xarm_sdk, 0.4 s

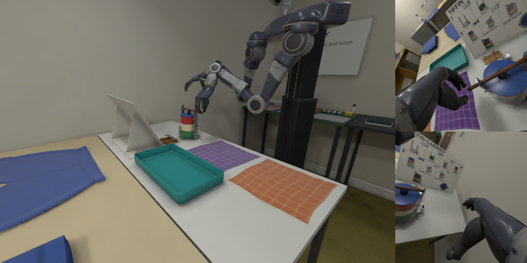R 453 -300 263, 17 0 -99, 99 0 17, 96, tips 15 -20 118, 21 113 119, 4 114 121, -13 115 117, -28 112 97. L 444 -14 187, -5 -5 -100, -74 -67 7, 18, tips 15 -30 124, 24 -63 125, 6 -64 125, -10 -41 65, -22 -40 58. Base. Camera 586 982 399, -11 -94 -32, -99 12 0
right.set_servo_cartesian([452.6, -299.7, 262.9, 170.3, 0.1, 90.1])
right.set_gripper_position(850)
right.move_thumb(14.8, -20.3, 118.5)
right.move_index(21.2, 113.3, 119.4)
right.move_middle(3.9, 114.2, 121.1)
right.move_ring(-12.7, 114.9, 117.3)
right.move_little(-28.1, 111.8, 97.0)
left.set_servo_cartesian([444.1, -13.9, 187.2, 176.0, 0.1, -47.7])
left.set_gripper_position(161)
left.move_thumb(15.1, -30.2, 124.4)
left.move_index(23.8, -63.2, 125.3)
left.move_middle(5.8, -63.6, 125.3)
left.move_ring(-10.0, -40.8, 64.9)
left.move_little(-22.1, -40.2, 58.1)
base.move(0.0, 0.0, 0.0)

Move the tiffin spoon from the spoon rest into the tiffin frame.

right.set_servo_cartesian([452.7, -300.1, 262.7, 170.3, 0.2, 90.1])
right.move_thumb(15.3, -20.3, 118.2)
right.move_index(21.1, 113.3, 119.4)
right.move_middle(3.9, 113.9, 121.0)
right.move_ring(-12.7, 115.0, 117.4)
right.move_little(-28.0, 112.1, 97.1)
left.set_servo_cartesian([432.8, -20.5, 186.4, 176.0, 0.2, -52.5])
left.set_gripper_position(160)
left.move_thumb(15.2, -29.6, 124.5)
left.move_index(23.8, -63.8, 125.2)
left.move_middle(5.8, -63.7, 125.3)
left.move_ring(-10.0, -39.8, 65.7)
left.move_little(-21.5, -39.5, 59.9)
